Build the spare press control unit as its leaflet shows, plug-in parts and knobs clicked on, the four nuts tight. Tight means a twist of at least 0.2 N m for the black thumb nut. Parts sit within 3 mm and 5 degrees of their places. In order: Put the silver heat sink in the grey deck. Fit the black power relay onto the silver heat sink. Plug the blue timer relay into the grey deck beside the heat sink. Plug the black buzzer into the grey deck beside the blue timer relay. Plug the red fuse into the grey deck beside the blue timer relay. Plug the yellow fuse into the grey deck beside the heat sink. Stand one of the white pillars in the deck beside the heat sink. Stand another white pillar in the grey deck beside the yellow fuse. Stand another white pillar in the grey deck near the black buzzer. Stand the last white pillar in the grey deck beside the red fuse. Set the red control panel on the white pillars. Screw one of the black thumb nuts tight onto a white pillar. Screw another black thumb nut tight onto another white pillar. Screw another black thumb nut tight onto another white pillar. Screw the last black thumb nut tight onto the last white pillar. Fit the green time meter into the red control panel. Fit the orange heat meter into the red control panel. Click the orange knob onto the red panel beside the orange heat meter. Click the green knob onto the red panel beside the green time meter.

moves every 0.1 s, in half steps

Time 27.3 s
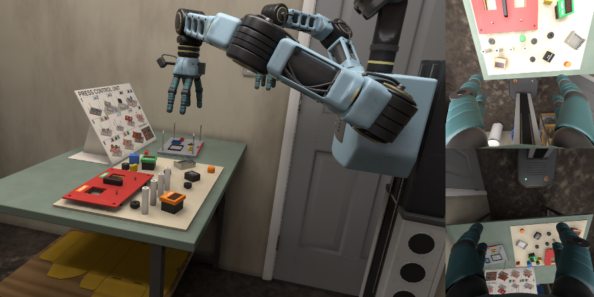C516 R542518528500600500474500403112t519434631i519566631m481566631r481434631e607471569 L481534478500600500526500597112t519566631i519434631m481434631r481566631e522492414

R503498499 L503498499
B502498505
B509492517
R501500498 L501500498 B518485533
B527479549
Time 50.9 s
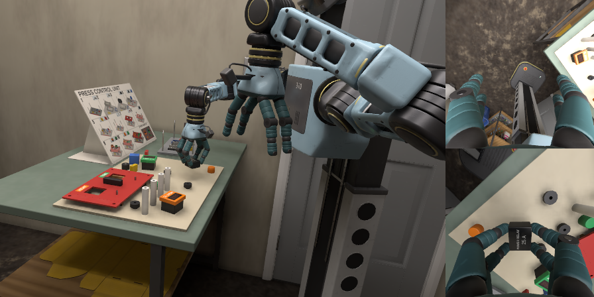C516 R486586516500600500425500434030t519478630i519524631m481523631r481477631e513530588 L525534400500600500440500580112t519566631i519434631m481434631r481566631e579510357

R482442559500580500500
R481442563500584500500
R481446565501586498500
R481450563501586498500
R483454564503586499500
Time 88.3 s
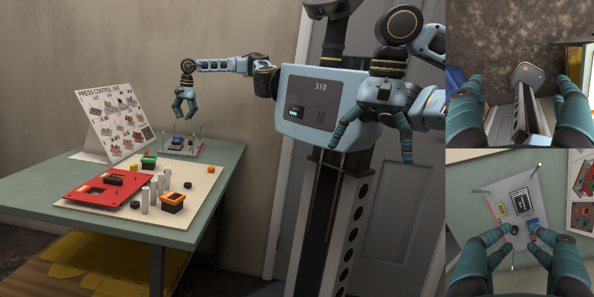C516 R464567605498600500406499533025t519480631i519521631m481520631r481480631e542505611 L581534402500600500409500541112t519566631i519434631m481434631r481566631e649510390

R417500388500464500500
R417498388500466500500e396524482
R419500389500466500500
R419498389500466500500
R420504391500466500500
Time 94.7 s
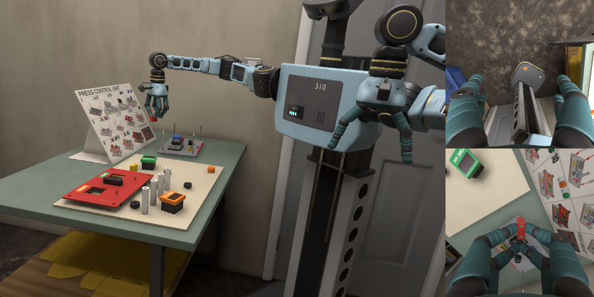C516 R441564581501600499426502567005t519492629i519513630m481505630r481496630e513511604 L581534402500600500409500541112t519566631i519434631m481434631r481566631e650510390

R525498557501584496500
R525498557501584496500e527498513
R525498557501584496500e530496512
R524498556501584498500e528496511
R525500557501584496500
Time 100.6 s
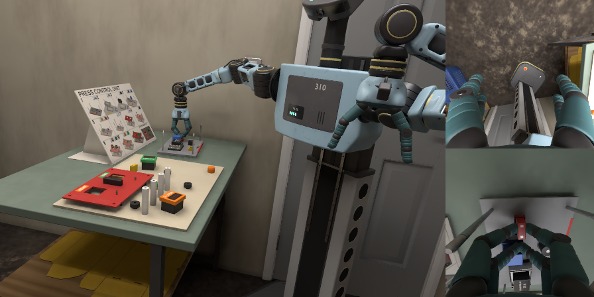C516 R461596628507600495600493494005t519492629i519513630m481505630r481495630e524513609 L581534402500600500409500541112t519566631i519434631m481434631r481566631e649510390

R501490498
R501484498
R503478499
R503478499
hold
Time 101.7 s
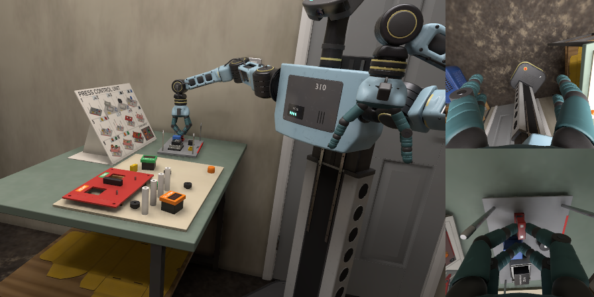C516 R460593628508600496599491492005t519492629i519513630m481505630r481496630e524512609 L581534402500600500409500541112t519566631i519434631m481434631r481566631e649510390

R498510499
R500510500
R501510498
R503508499
hold
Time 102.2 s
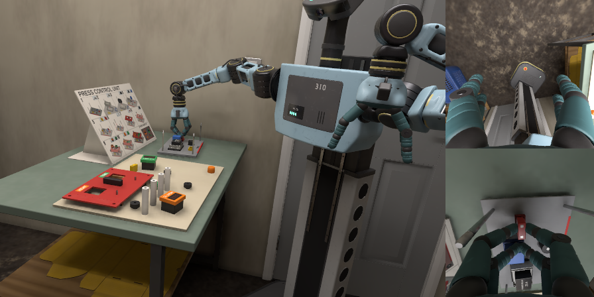C516 R460595628510599496599490492005t519492629i519513630m481505630r481496630e522512608 L581534402500600500409500541112t519566631i519434631m481434631r481566631e649510390

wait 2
R502506501
R502512501
R502516501
R502520501
R500520500
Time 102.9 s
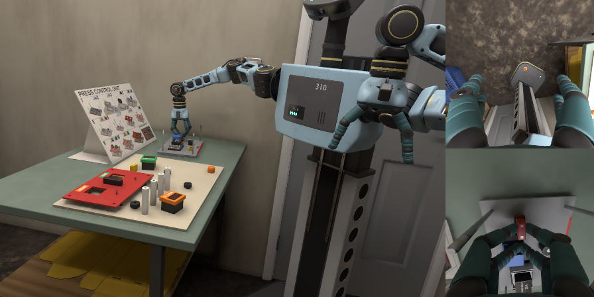C516 R460596629510599497599490491005t519492629i519513630m481505630r481495630e522513608 L581534402500600500409500541112t519566631i519434631m481434631r481566631e649510390

R501520498
hold
R499518497
hold
hold
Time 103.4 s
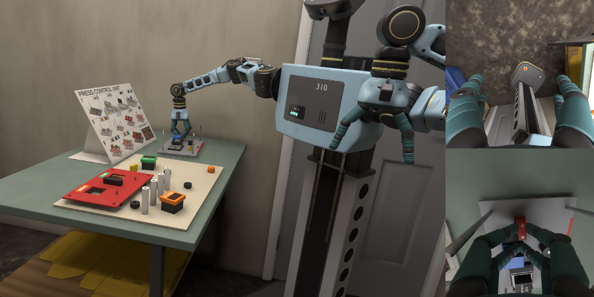C516 R460597629510599498599490491005t519493628i519514630m481505630r481495630e521513608 L581534402500600500409500541112t519566631i519434631m481434631r481566631e649510390

hold
R499510497
R499504497
R499498497
R499494497
hold
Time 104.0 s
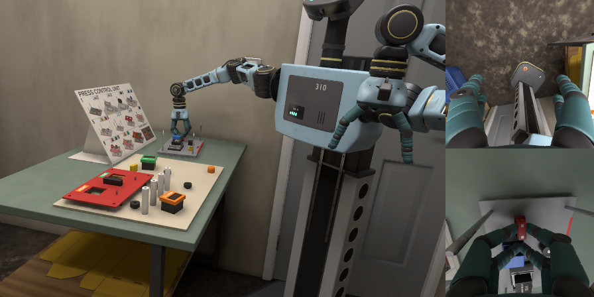C516 R460596629510599497599490491005t519493629i519514630m481505630r481495630e522512608 L581534402500600500409500541112t519566631i519434631m481434631r481566631e649510390

R501496498
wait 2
Rt500512494i500478490m500481489r500519489
Rt500501500i500501500m500501500r500501500
Rt500498500i500502500m500502500r500498500
Rt500496500i500504500m500504500r500496500
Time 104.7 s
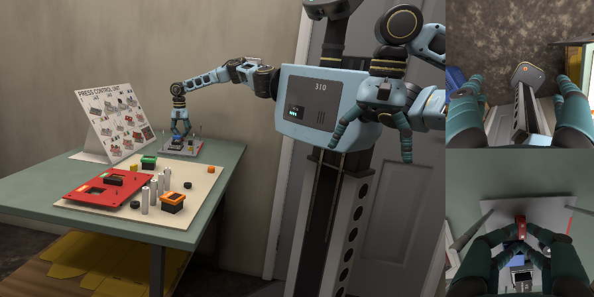C516 R460596629510599496599490492009t519491629i519517631m481507630r481494630e522512608 L581534402500600500409500541112t519566631i519434631m481434631r481566631e649510390

Rt500490501i500508500m500511500r500487500
Rt500488502i500509500m500512501r500487501
Rt500492501i500505500m500512501r500486501
Ri500499500m500506501r500489501
Rt500499500m500503500r500491500
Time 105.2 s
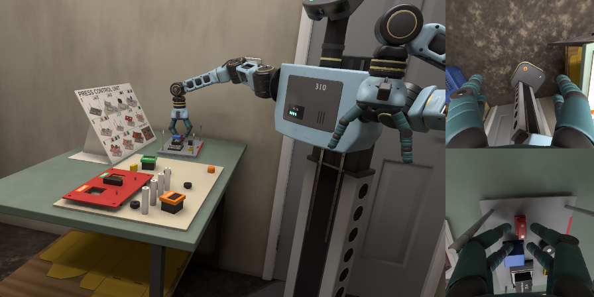C516 R460596628510599496599490492028t519480631i519524631m481520631r481480631e522512608 L581534402500600500409500541112t519566631i519434631m481434631r481566631e649510390

Ri500497500
hold
Rr500498500
R503494497501500503500r500499500
R504484495503500509500r500501500
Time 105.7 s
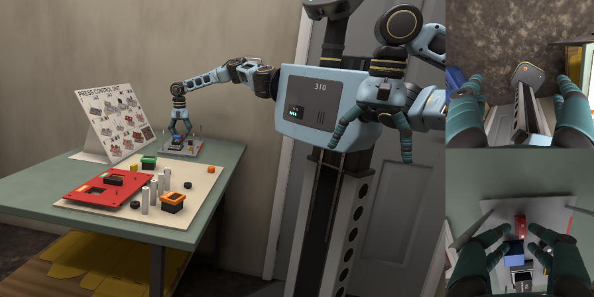C516 R460595628509600497599490492026t519479631i519521631m481521631r481475631e522512608 L581534402500600500409500541112t519566631i519434631m481434631r481566631e649510390

R507476492506500515500
R508472490505500516500r500502500
R508474490504500514500r500503500
Rr500504500
Rr500505500
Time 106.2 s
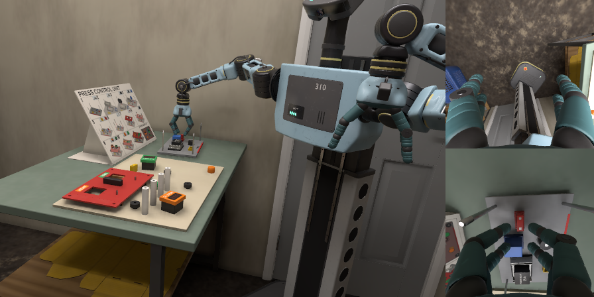C516 R461591627500600500600500491026t519479631i519521631m481521631r481476631e530508610 L581534402500600500409500541112t519566631i519434631m481434631r481566631e649510390

hold
Rr500505500
hold
Rt500504500i500495500m500496500r500508499
Rr500507499
R503500497i500495500m500496500r500507499
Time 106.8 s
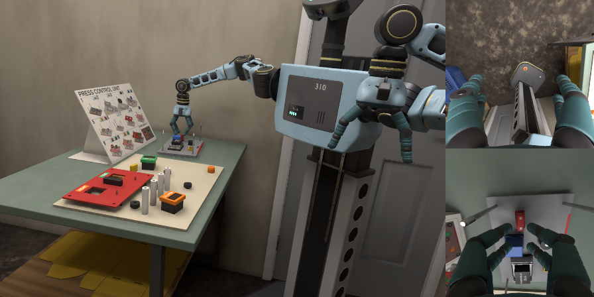C516 R461591627500600500600500491020t519482631i519518631m481519631r481480632e530508610 L581534402500600500409500541112t519566631i519434631m481434631r481566631e649510390

Rt500504500i500495500m500496500r500507499
Rt500504500i500495500m500496500
Ri500495500m500496500r500507499
Rt500504500i500495500m500496500r500507499
Rt500504500i500495500m500496500r500507499
